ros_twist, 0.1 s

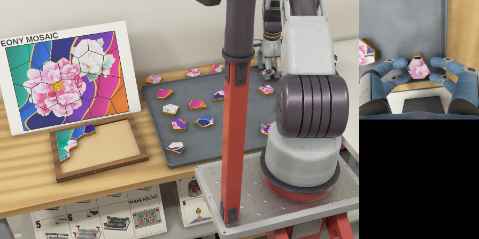R 837 -211 11, 0 0 -100, 99 -13 0, 41, tips 18 -29 130, 18 28 131, -18 28 130, -18 -29 131. Base. Camera -400 414 903, 76 -17 -63, -25 -97 -4

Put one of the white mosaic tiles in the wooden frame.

twist: {linear: {x: 0.000, y: 0.000, z: 0.000}, angular: {x: 0.00, y: 0.00, z: 0.00}}
gripper: {position: 0.034}
thumb: {thumb_x: 0.000, thumb_y: 0.030, thumb_z: 0.000}
index: {index_x: 0.000, index_y: -0.030, index_z: 0.000}
middle: {middle_x: 0.000, middle_y: -0.040, middle_z: 0.000}
ring: {ring_x: 0.000, ring_y: 0.030, ring_z: 0.000}
cmd_vel: {linear: {x: 0.000, y: 0.000}, angular: {z: 0.00}}
